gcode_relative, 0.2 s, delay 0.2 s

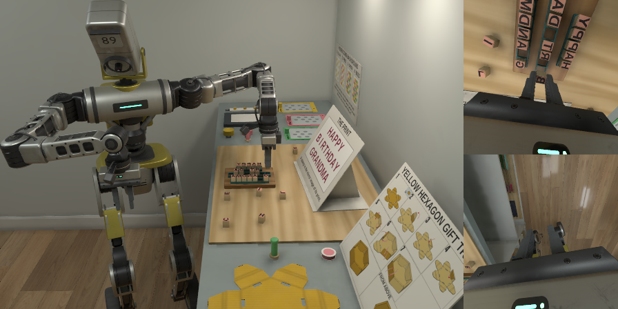R 445 -79 106, 0 0 -100, -15 -99 0, 28. L 287 437 79, 0 0 -100, -95 32 0, 19. Base. Camera 1612 -113 790, -86 27 -43, 31 95 -3

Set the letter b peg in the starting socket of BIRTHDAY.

T2 G91 G1 X0.4 Y-0.2 Z-11.9 A0.0 B0.0 C-0.4 S14.4
